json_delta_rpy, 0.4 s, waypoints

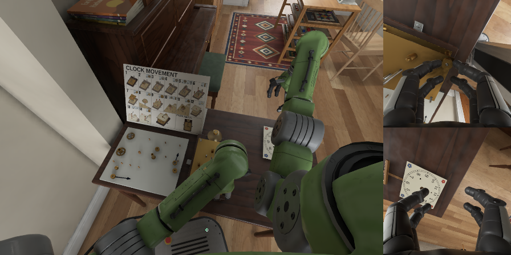R 520 -500 204, 0 0 -100, 100 0 0, 69, tips 18 -43 146, 18 43 147, -18 43 147, -18 -43 147. L 246 -146 114, 0 0 -100, -100 8 0, 19, tips 19 17 147, 18 -18 146, -18 -15 146, -18 15 146. Base. Camera 102 -18 746, 55 -12 -82, -21 -98 0

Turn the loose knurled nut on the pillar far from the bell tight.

{"right": {"position": {"x": 0.2, "y": -0.2, "z": -0.2}, "index": {"index_x": 0.0, "index_y": 0.3, "index_z": 0.0}, "middle": {"middle_x": 0.0, "middle_y": -0.1, "middle_z": 0.1}, "ring": {"ring_x": 0.0, "ring_y": -0.5, "ring_z": -0.2}}, "left": {"position": {"x": 13.5, "y": -8.4, "z": -0.5}, "rotation": {"roll": 0.0, "pitch": 0.2, "yaw": -51.9}, "grip": 0.00, "thumb": {"thumb_x": 0.2, "thumb_y": -23.6, "thumb_z": -12.2}, "index": {"index_x": 0.0, "index_y": 32.0, "index_z": -16.4}, "middle": {"middle_x": 0.0, "middle_y": 27.6, "middle_z": -14.2}, "ring": {"ring_x": 0.0, "ring_y": -28.0, "ring_z": -14.1}}, "base": {"forward": -0.1, "left": 0.0, "turn_left": 0.0}}
